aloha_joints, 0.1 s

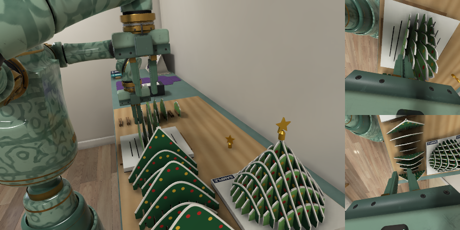R joints 141 67 -112 107 -115 130 -99, 404 -360 338, -1 1 -100, 100 3 -1, 24. L joints 98 5 -96 97 121 -100 33, 395 -50 139, 1 -1 -100, 100 0 1, 2. Torso joints 345. Base. Camera 348 -852 472, 20 90 -38, 97 -25 -8
[1.707, 0.088, -1.677, 1.701, 2.104, -1.747, 0.585, 0.02, 2.455, 1.169, -1.949, 1.874, -2.006, 2.272, -1.731, 0.22, 0.345, 0.000, 0.000, 0.000]

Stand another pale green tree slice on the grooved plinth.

[1.705, 0.082, -1.683, 1.699, 2.098, -1.747, 0.590, 0.00, 2.455, 1.169, -1.949, 1.874, -2.006, 2.272, -1.731, 0.22, 0.345, 0.000, 0.000, 0.000]
